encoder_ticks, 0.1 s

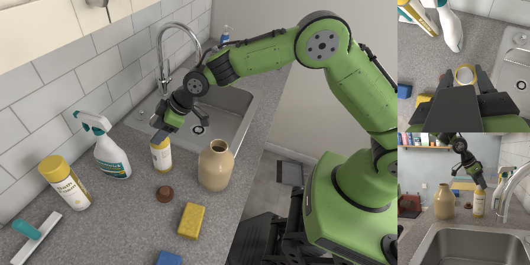R joints 0 47 12 81 -3 22 -20, 608 115 180, 48 24 -84, 46 -89 1, 54. Torso joints 336. Camera 319 470 656, 27 -63 -73, -90 -43 4
2047,2584,2179,2968,2015,2296,1822,54,336

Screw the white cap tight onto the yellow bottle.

2144,2664,2199,2834,1796,2444,1602,54,336
